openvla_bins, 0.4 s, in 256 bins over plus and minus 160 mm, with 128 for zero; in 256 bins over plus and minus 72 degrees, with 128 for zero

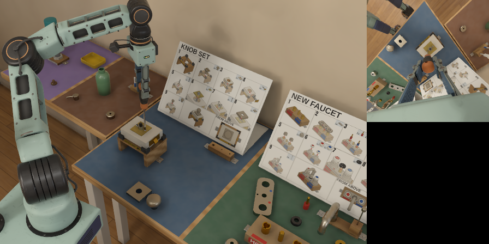R -135 -109 1427, -3 75 66, -42 -60 68, 31. Base. Camera 1963, 1 -75 -66

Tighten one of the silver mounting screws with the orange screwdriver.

127 125 126 128 129 128 0 128 128 128
